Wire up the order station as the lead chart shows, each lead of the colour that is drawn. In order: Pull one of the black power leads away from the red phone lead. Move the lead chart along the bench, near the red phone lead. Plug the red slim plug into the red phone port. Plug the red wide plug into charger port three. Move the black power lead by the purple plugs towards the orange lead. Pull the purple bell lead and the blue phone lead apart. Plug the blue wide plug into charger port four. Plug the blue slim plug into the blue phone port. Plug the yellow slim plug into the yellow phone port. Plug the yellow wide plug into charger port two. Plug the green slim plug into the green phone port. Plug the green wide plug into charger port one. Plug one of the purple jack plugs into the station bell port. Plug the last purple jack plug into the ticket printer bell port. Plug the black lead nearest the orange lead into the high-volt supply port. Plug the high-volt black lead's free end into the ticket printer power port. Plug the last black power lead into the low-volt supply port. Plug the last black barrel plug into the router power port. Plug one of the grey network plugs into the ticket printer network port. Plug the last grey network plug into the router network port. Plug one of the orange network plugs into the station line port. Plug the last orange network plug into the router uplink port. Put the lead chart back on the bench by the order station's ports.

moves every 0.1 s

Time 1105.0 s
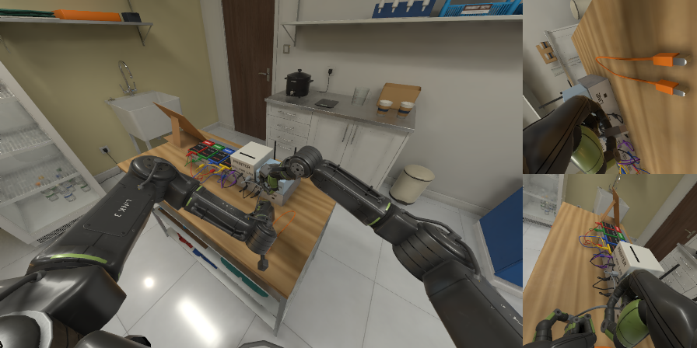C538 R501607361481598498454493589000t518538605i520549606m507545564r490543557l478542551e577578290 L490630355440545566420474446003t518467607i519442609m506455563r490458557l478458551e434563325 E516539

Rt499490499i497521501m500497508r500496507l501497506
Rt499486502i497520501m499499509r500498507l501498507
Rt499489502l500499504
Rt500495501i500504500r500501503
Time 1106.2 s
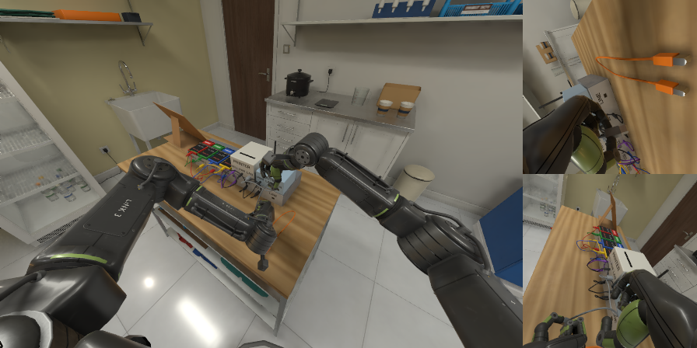C538 R503597361481598498454493589018t517524607i517570607m506543574r490540566l479539559e577573291 L490630355440545566420474446003t518467607i519442609m506455563r490457556l478458551e434563325 E516539

R501491498
R500496498
hold
hold
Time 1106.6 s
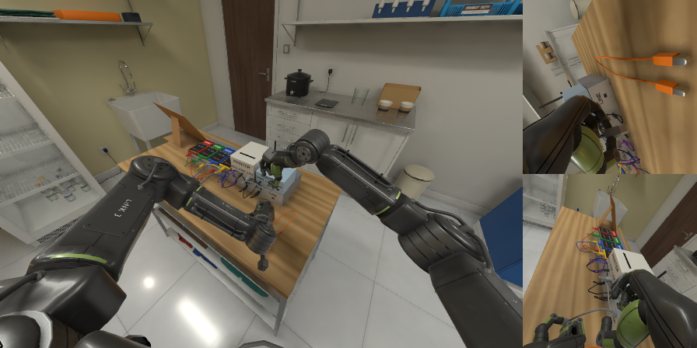C538 R503596361481598498454493589018t517524607i517570607m506543574r490540566l479539559e578572292 L490630355440545566420474446003t518467607i519442609m506455563r490457556l478458551e434563325 E516539

R508499496503498502500
R517500494506495504500 L500498499499499499500
R526501491509492506500 L500495498496499496500
R530502490511490508500 L498491497493499492500
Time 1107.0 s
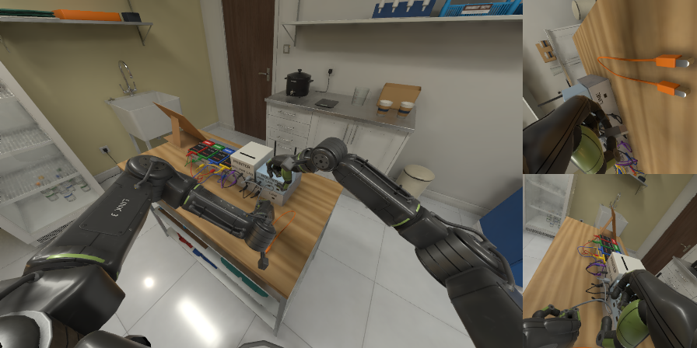C538 R511596359475597506447481583018t517524607i517570607m506543574r490540566l479539559e585577287 L490629355442551564419475446003t518467607i519442609m506455563r490457556l478458551e433563325 E516539

R533507490513489509500 L495487497489498487500
R533512492513488510500 L494484496485498484500
R533518495513489510500 L493481496482498482500e460484488
R531522499512491510500 L492481497481497480500e460484485
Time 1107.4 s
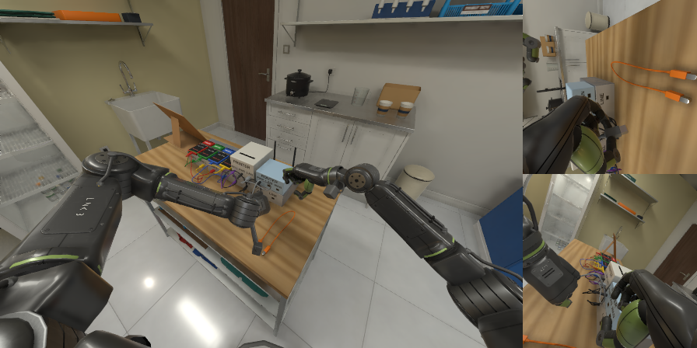C538 R524603357459589518439458567018t517524607i517570607m506543574r490540566l479539559e598588274 L488623353456577547416484448003t518467607i519442609m506455563r490457556l478458551e418558321 E516539

R528526502511492509500 L491481497481496479500e461487483
R522529503509493508500 L490482497482495480500
R516528504507495506500 L489481497483493480500
R511527504505496504500e487514496 L488482498484490480500
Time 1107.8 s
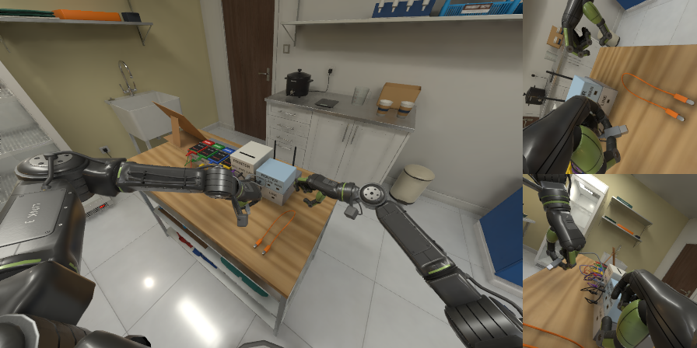C538 R532614359447582524439444556018t517524607i517570607m506543574r490540566l479539559e597598266 L484615351480596521417495444003t518467607i519442609m506455563r490457556l478458551e401552313 E516539

R507527505503497503500e486510500 L485484498487485481500
R504525505502497502500 L483487499491480485500
R502522503 L482491498495476490500
R502515503 L482492499498474495500
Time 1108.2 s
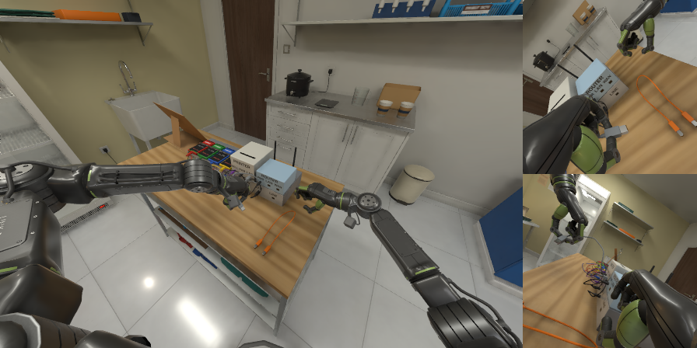C538 R534625361444580524438441552018t517524607i517570607m506543574r490540566l479539559e592603266 L477611350496600507439503421003t518467607i519442609m506455563r490457556l478458551e392553304 E516539

R501509501 L483494500501473497500
L484496500501473498500
L485497501501473499500
R501499499 L485498502501472499500
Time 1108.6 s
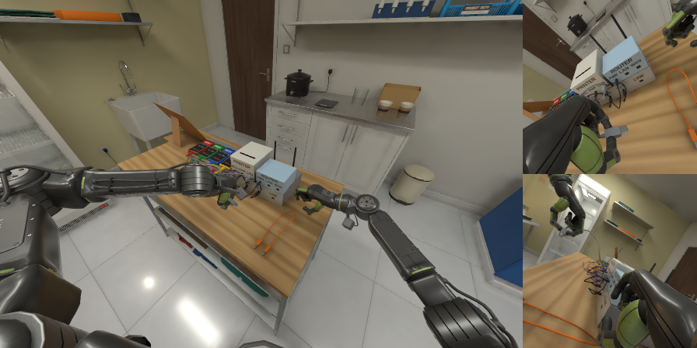C538 R534626362445580524438441552018t517524607i517570607m506543574r490540566l479539559e591604267 L470610351497600506476505403003t518467607i519442609m506455563r490457556l478458551e390554303 E516539

R501499499500499500500 L486500502501472499500e510499509
L487501502501472499500
L487501503502472500500
L488501502501473499500t503478486
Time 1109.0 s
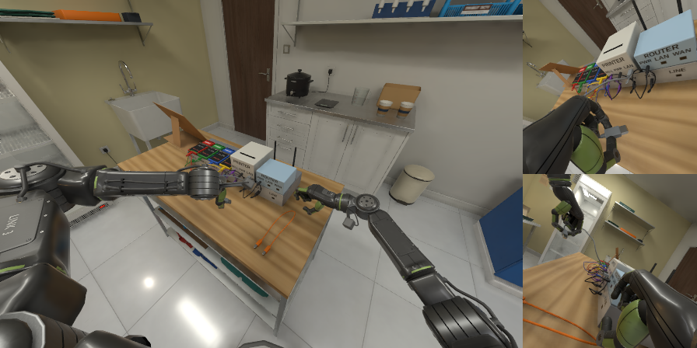C538 R534626362444580523438442552018t517524607i517570607m506543574r490540566l479539559e591604267 L464611353497600507518507402003t518467607i519442609m506455563r490457556l478458551e394555307 E516539

L489503502501473499500
L489504503501472499500
L490504503501472499500e516503512
L491505503501475499500
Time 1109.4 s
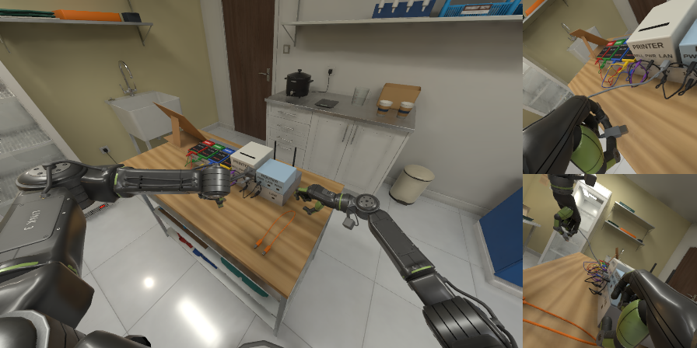C538 R534626362444580523438442552018t517524607i517570607m506543574r490540566l479539559e591604267 L459613354497600506556507418003t518467607i519442609m506455563r490457556l478458551e400557311 E516539

L495503501501484499500
L499500499
hold
hold
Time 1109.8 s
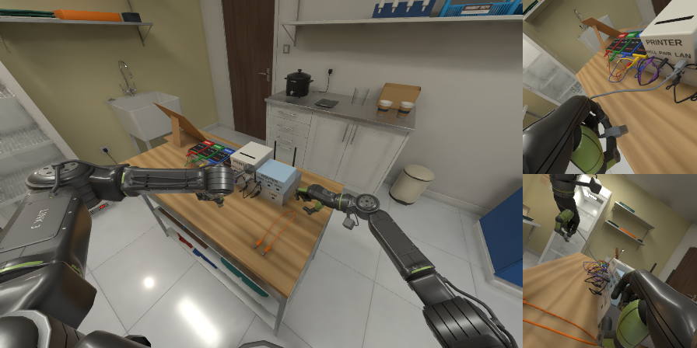C538 R534626362444580523438441552018t517524607i517570607m506543574r490540566l479539559e591604267 L458614355497600506564507423003t518467607i519442609m506455563r490457556l478458551e402558312 E516539

hold
hold
hold
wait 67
L499503502505490496500
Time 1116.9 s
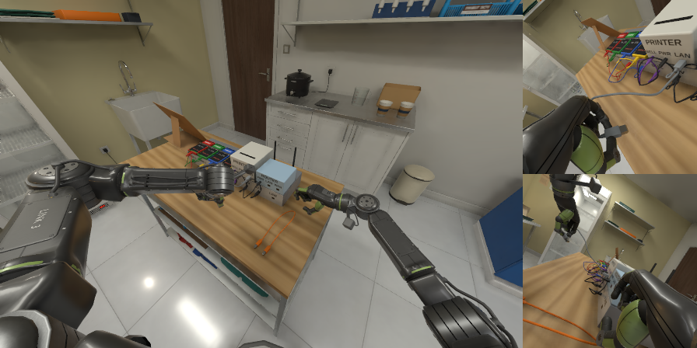C538 R534626362444580523438442552018t517524607i517570607m506543574r490540566l479539559e591604267 L458614355497600506564507423003t518467607i519442609m506455563r490457556l478458551e402558312 E516539

L498507504509481492500
L502510505513482488500
L508511506518486486500
L517513507520490485500e507515502
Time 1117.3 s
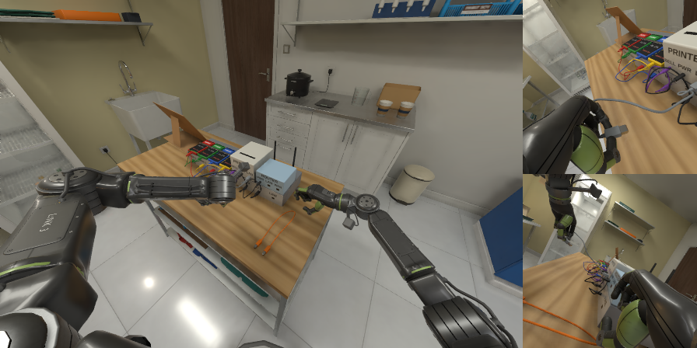C538 R534626362444580523438442552018t517524607i517570607m506543574r490540566l479539559e591604267 L459618358510596526582507443003t518467607i519442609m506455563r490457556l478458551e402563312 E516539

L528515510518493486500
L537515512512496491500
L540514512505498496500
L535511511
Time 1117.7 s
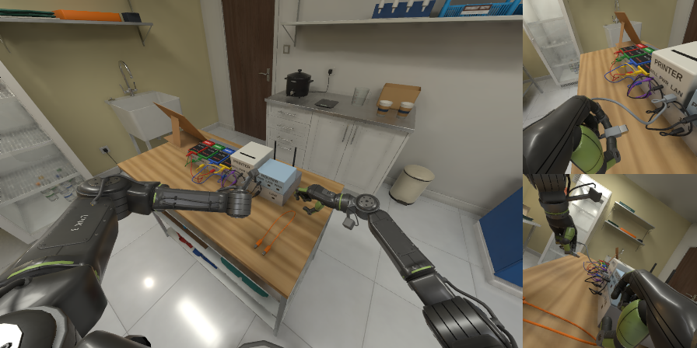C538 R534626362444580523438442552018t517524607i517570607m506543574r490540566l479539559e591604267 L474625364520588544587505450003t518467607i519442609m506455563r490457556l478458551e413571317 E516539

L528508510
L522505509e523502508
L518504508
L517504510
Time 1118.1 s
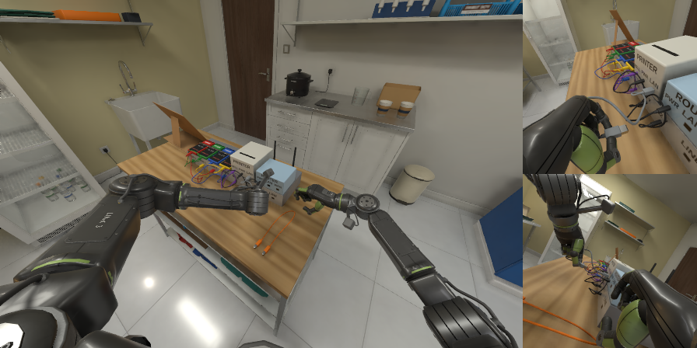C538 R534626362444580523438441552018t517524607i517570607m506543574r490540566l479539559e590604267 L485628369520588544587505450003t518467607i519442609m506455563r490457556l478458551e424573321 E516539

L518504511
L518504511
L517504510
L515503510
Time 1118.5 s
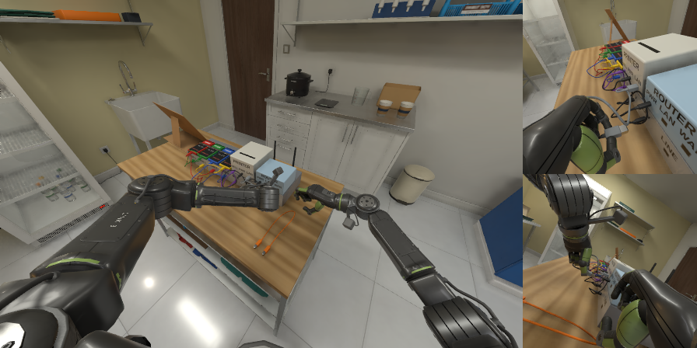C538 R534626362444580523438441552018t517524607i517570607m506543574r490540566l479539559e590604267 L492630374520588544587505450003t518467607i519442609m506455563r490457556l478458551e432575322 E516539

L513502508
L508501504
hold
hold
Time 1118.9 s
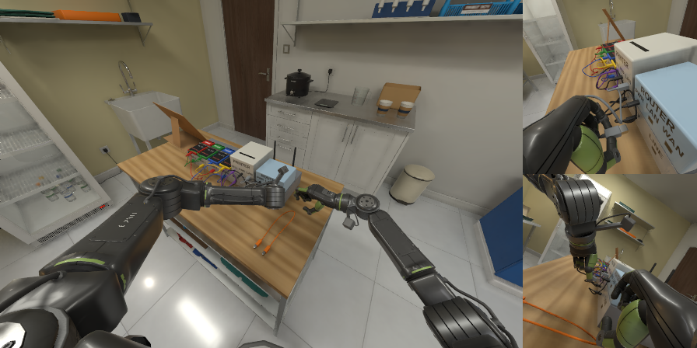C538 R534626362444580523438441552018t517524607i517570607m506543574r490540566l479539559e590604267 L496631377520588544587505450003t518467607i519442609m506455563r490457556l478458551e436576323 E516539

hold
L502498505501502499500
L506498511502504498500e502497501
L508497513501503498500e507496502
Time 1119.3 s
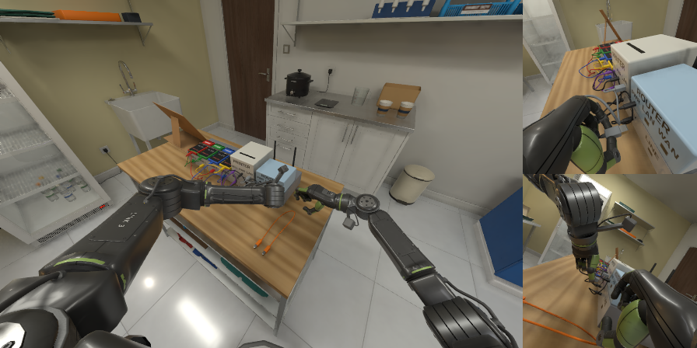C538 R534626362444580523438441552018t517524607i517570607m506543574r490540566l479539559e590604267 L497631379523587544585504448003t518467607i519442609m506455563r490457556l478458551e437575323 E516539

L508498512e509499501
L507498510e510499501
L505498508
L503497504501500500500
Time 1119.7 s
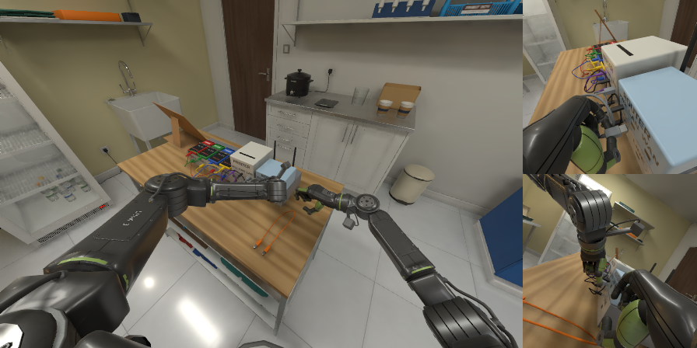C538 R534626362444580523438441552018t517524607i517570607m506543574r490540566l479539559e590604267 L500631384524587544585504447003t518467607i519442609m506455563r490457556l478458551e440574323 E516539

hold
L500499499
hold
hold
L500500500
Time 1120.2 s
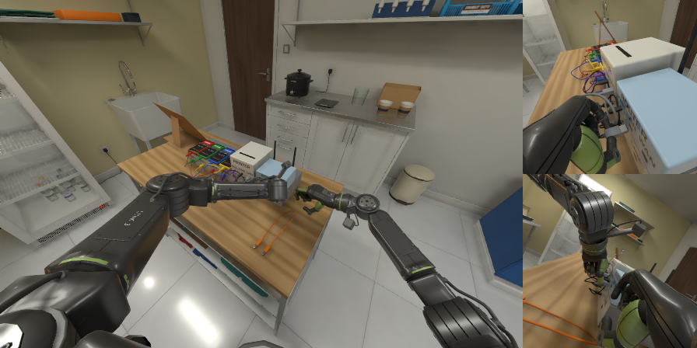C538 R534626362444580523438441552018t517524607i517570607m506543574r490540566l479539559e590604267 L501631385524586544585504447003t518467607i519442609m506455563r490457556l478458551e441575323 E516539

L501500501
L502499501
L502499501
L501499501
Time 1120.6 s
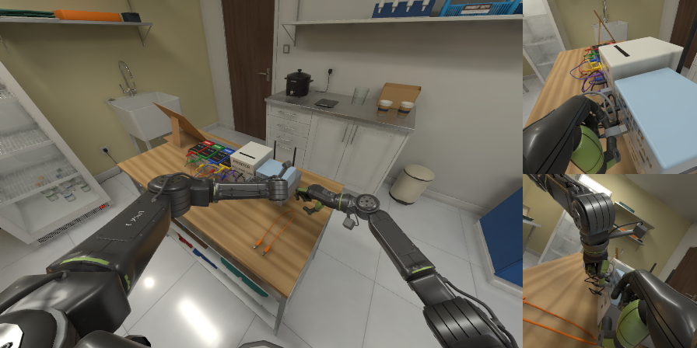C538 R534626362444580523438441552018t517524607i517570607m506543574r490540566l479539559e590604267 L502631386524586544585504447003t518467607i519442609m506455563r490457556l478458551e442575323 E516539

hold
L500498500
L500498501
hold
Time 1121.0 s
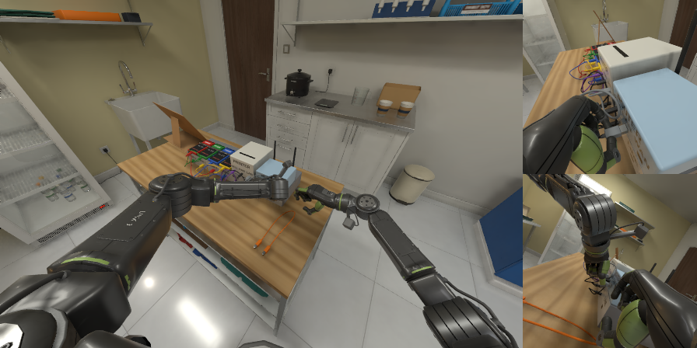C538 R534626362444580523438441552018t517524607i517570607m506543574r490540566l479539559e590604267 L502631386524586544585504447003t518467607i519442609m506455563r490457556l478458551e442575323 E516539

L499499500
L500500500
L501500499
L502498499
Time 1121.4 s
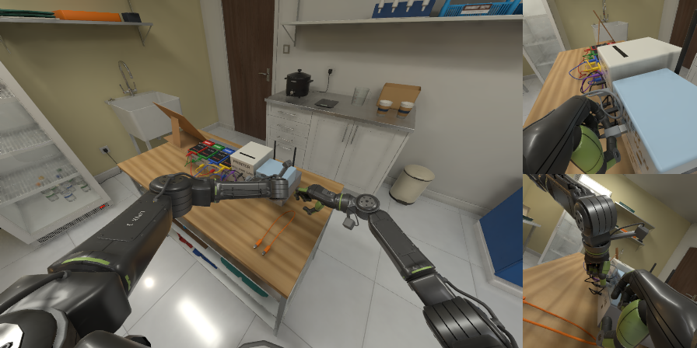C538 R534626362444580523438441552018t517524607i517570607m506543574r490540566l479539559e590604267 L502631387524586545585504447003t518467607i519442609m506455563r490457556l478458551e443575324 E516539

L502497499
L500497500
L500498501
hold
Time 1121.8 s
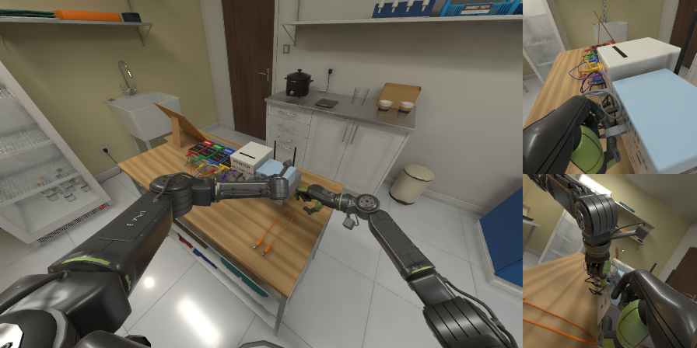C538 R534626362444580523438441552018t517524607i517570607m506543574r490540566l479539559e590604267 L502631387524586544585504447003t518467607i519442609m506455563r490457556l478458551e443575324 E516539

L501498501
hold
hold
L502498501500499499500
L503498502500497499500
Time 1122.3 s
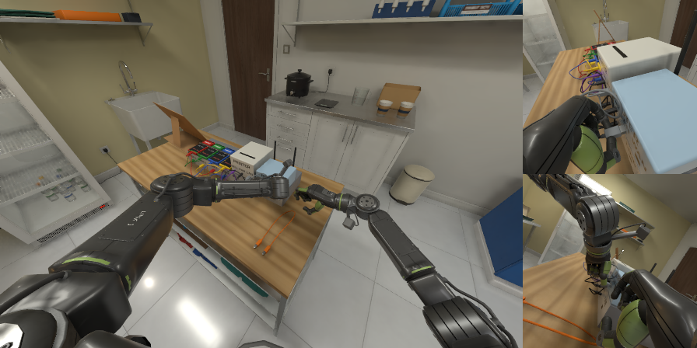C538 R534626362444580523438441552018t517524607i517570607m506543574r490540566l479539559e590604267 L503631387524586544585503448003t518467607i519442609m506455563r490457556l478458551e444575324 E516539

L504497502500496500500
L506497501500496500500
L505497501
L505498502500499499500
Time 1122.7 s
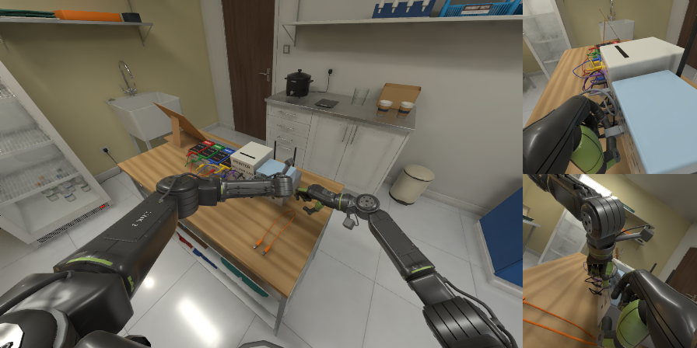C538 R534626362444580523438441552018t517524607i517570607m506543574r490540566l479539559e590604267 L503631388521587545588503452003t517467607i518442609m506455563r490457556l478458551e447575324 E516539

L505498503
L504498504500499499500
L505497504
L505496505
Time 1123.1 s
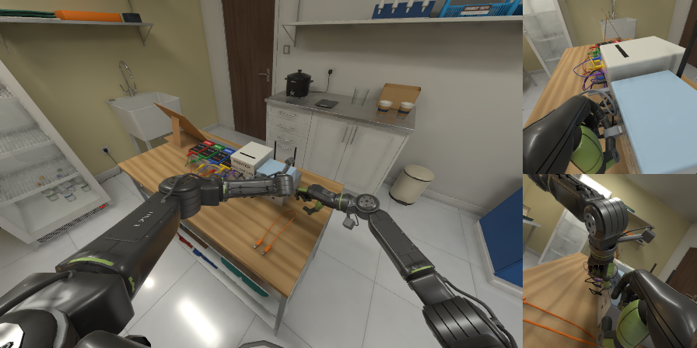C538 R534626362444580523438441552018t517524607i517570607m506543574r490540566l479539559e591604268 L504631389521587545589502454003t516466607i518441609m506455563r490457556l478458551e448576324 E516539

L506496505500500499500
L507496505
L506497503501500499500
L504498501
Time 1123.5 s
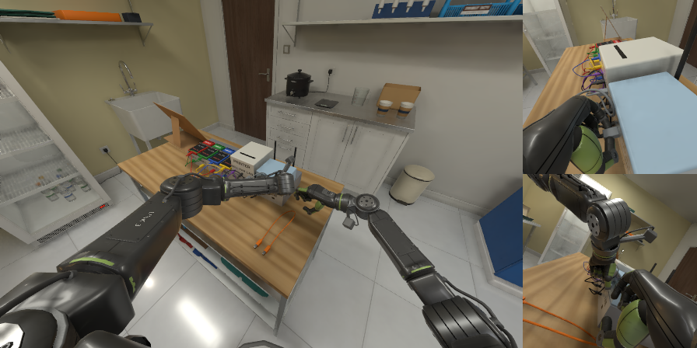C538 R534626362444580523438441552018t517524607i517570607m506543574r490540566l479539559e590604267 L505631389522586545589501455003t515466606i518441609m506455563r490457556l478458551e449575324 E516539

hold
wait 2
L504497502
L505497502
hold
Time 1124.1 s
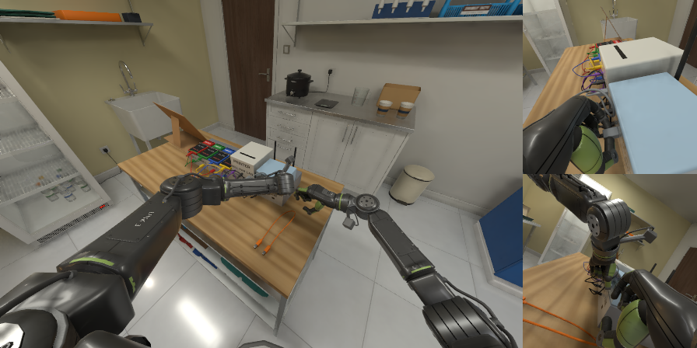C538 R534626362444580523438441552018t517524607i517570607m506543574r490540566l479539559e591604268 L505631390522586545589501455003t515466606i518441609m506455563r490457556l478458551e449576324 E516539

hold
L503498500
L501499499
L500499498
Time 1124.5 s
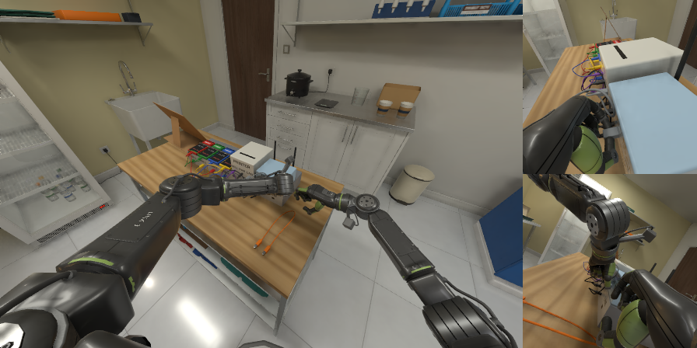C538 R534626362444580523438441552018t517524607i517570607m506543574r490540566l479539559e590604267 L504631389522586546589501454003t515466606i519441609m506455563r490457556l478458551e449576324 E516539

L499499497
hold
L499500497
hold
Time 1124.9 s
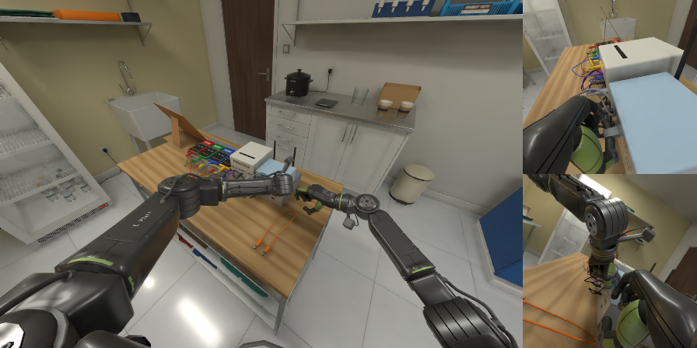C538 R534626362444580523438441552018t517524607i517570607m506543574r490540566l479539559e590604267 L504631389522586546589501454003t516466606i519441609m506455563r490457556l478458551e447576323 E516539

L500499499t504483491i503518488
Lt501494498i501507497
Lt499501500i500499500
Lt499503500i500497500
Lt499505500i499494500
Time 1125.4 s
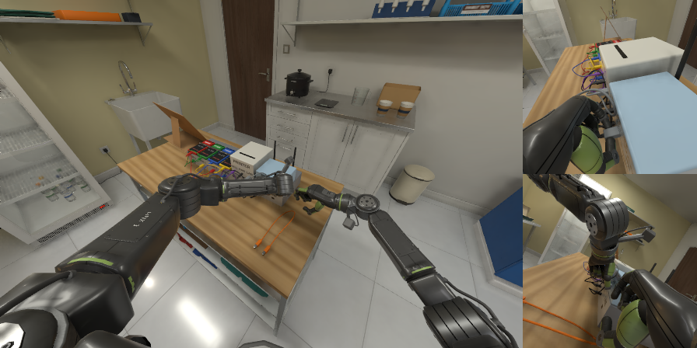C538 R534626362444580523438441552018t517524607i517570607m506543574r490540566l479539559e590604267 L504631389522586546589501454005t516468606i519440610m506455563r490457556l478458551e448576323 E516539

Lt501506501i499494499m500501505r500502504l500502503
Lt502502500i499497499m500501506r500501504l500501503
Lt502499500m500500506r500502507l500501504
L499498498i500501499m500500506
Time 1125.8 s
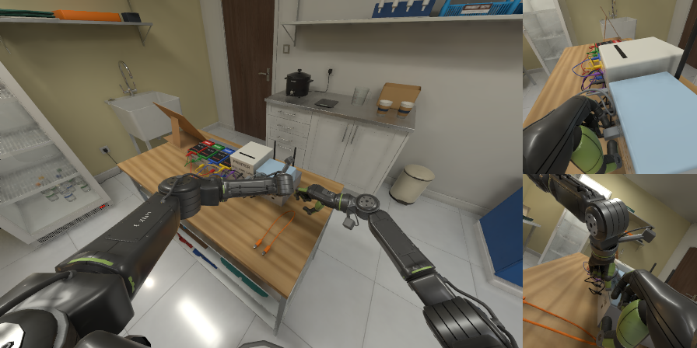C538 R534626362444580523438441552018t517524607i517570607m506543574r490540566l479539559e590604267 L504631389522586546589501454011t517472607i518435609m506456568r490459560l478459554e448576323 E516539

L498494497m500500505r500500503l501502504
L497490497m500501504r500500502e498493502
L497486496m500500502r500500502l501501503
L497484495
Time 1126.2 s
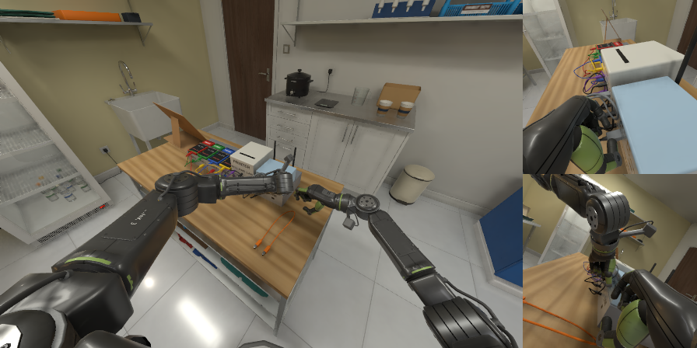C538 R534627362444580523438441552018t517524607i517570607m506543574r490540566l479539559e590604267 L503628388522586546589501454009t517470607i518436608m506457574r490459565l479461559e446573324 E516539

L495483492r500500502
L493481489
L493484489
L494488491
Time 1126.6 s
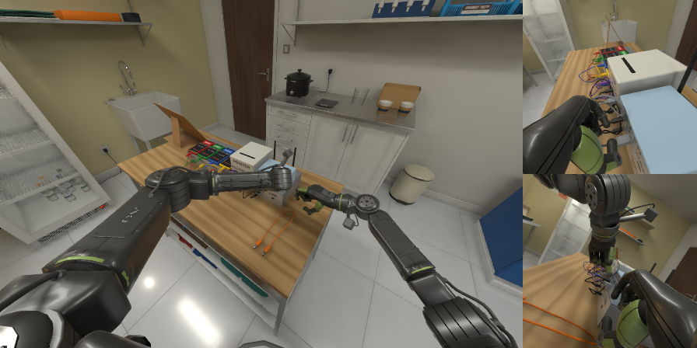C538 R534627362444580523438441552018t517524607i517570607m506543574r490540566l479539559e590604267 L501621384522586546589501454009t517470607i518436608m506456574r490459566l479461559e441571324 E516539

L496493494
hold
hold
hold
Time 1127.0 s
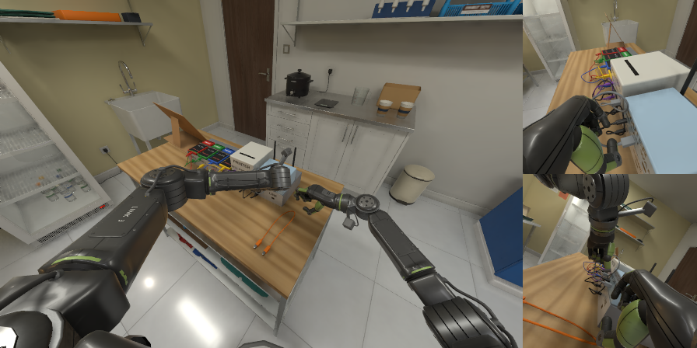C538 R534627362444580523438441552018t517524607i517570607m506543574r490540566l479539559e590604267 L500619383522586546589501454009t517470607i518436608m506456574r490459566l479461559e440570324 E516539

L501491497t500501500i500499500
L502483494
L502480493e500490502
L501480493t500505500i499495500e499488502
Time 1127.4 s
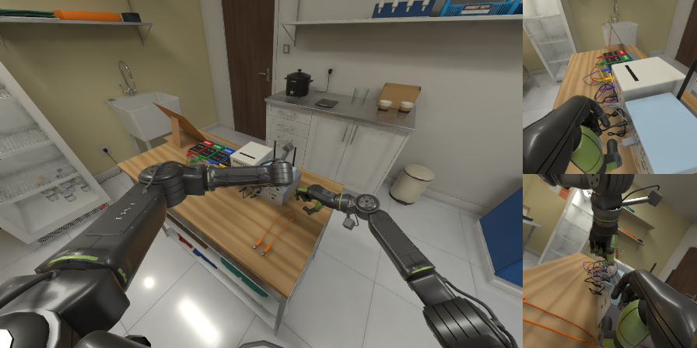C538 R534626362444580523438441552018t517524607i517570607m506543574r490540566l479539559e590604267 L501613381522586546589501454011t517471607i518435608m506456574r490459566l479461559e440568325 E516539

L498478492
L495475492
L491472491499500500500
L486471492t499506500i499495500
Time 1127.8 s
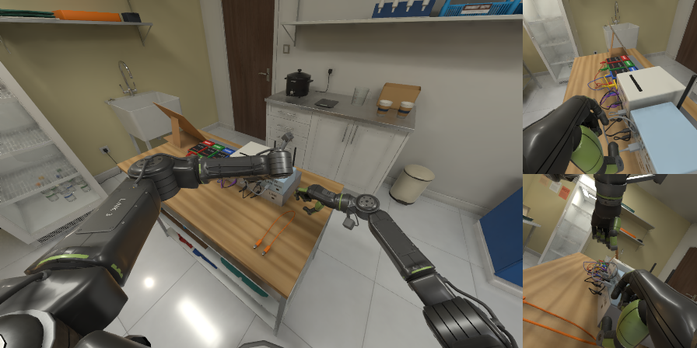C538 R534626362444580523438441552018t517524607i517570607m506543574r490540566l479539559e590604267 L498602378522586545589501454017t517476607i517430608m506456574r490459566l479461559e437563325 E516539

L478476498499501500500t498509501i499491500
L472484506499502501500e473490496
L469493513498503501500t499504500e474492495
L469499517498503501500e475495494
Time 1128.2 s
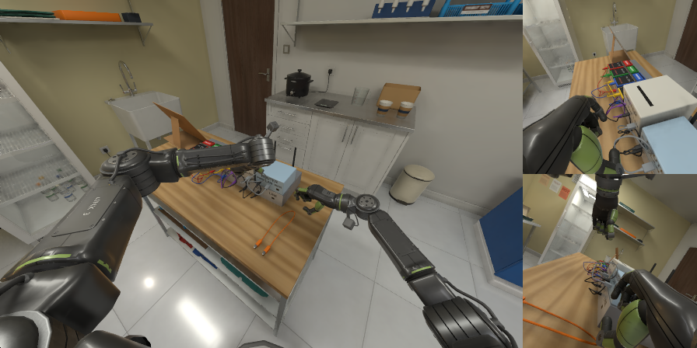C538 R534627362444580523438441552018t517524607i517570607m506543574r490540566l479539559e590604267 L486596381523588542587501451030t516484607i516422608m506456574r490459566l479461559e426559324 E516539

L469502518498503501500
L470503518498503500500
L470502517499503500500
L471502516499503501500
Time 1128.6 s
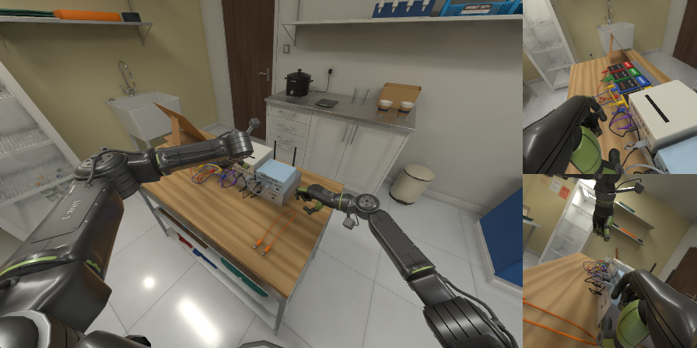C538 R534626362444580523438441552018t517524607i517570607m506543574r490540566l479539559e591604267 L473598389524589539585500447030t516484607i516421608m506456574r490459566l479461559e416558320 E516539

L476501514499503501500
L483500510
L491500504500501500500
hold
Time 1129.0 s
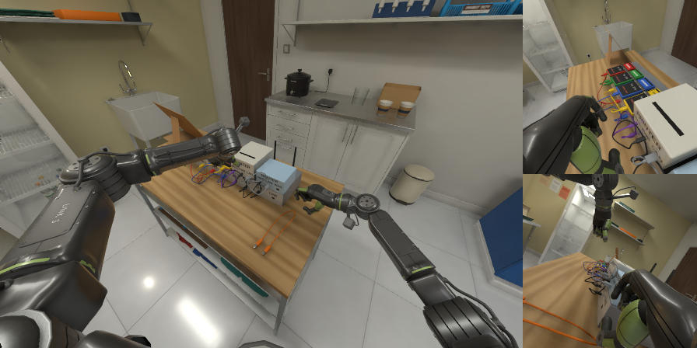C538 R534626362444580523438442552018t517524607i517570607m506543574r490540566l479539559e591604267 L466599393525589537583500445030t516484607i516421608m506456574r490459566l479461559e412558318 E516539

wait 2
L501498499
hold
Lt501500501i500499502
Lt502504508i499494510
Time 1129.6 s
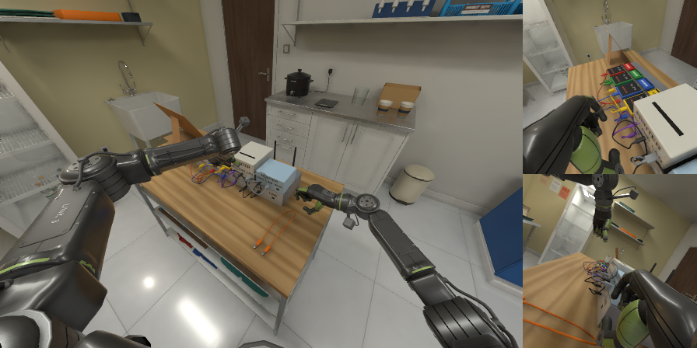C538 R534626362444580523438442552018t517524607i517570607m506543574r490540566l479539559e591604267 L466598393525589538583500445031t516485607i516421608m506456574r490459566l479461559e411558318 E516539

Lt502513515i498484516
Lt498522515i500479513
Lt499522508
Lt499513501i501491500
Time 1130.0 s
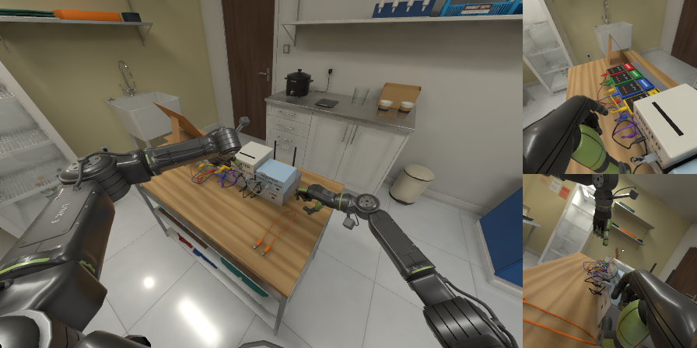C538 R534626362444580523438441552018t517524607i517570607m506543574r490540566l479539559e591604267 L466598393525589538583500445064t516506625i515398625m506456574r490459566l479461559e411558318 E516539

Lt499506498
hold
hold
Lt500501500
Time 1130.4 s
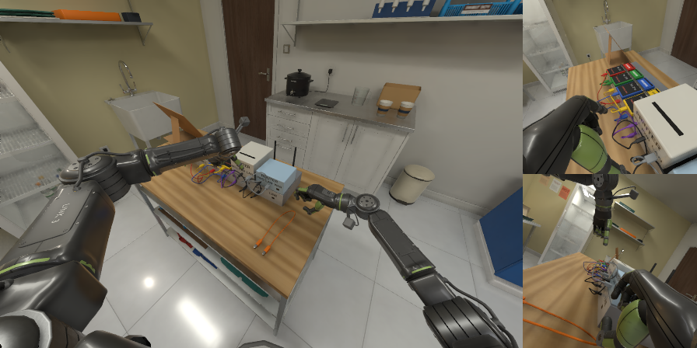C538 R534626362444580523438442552018t517524607i517570607m506543574r490540566l479539559e591604267 L466598393525589538583500445071t515512623i515396624m506456574r490459566l479461559e411558318 E516539

hold
hold
hold
L501503501t500491501i500509501e504499502
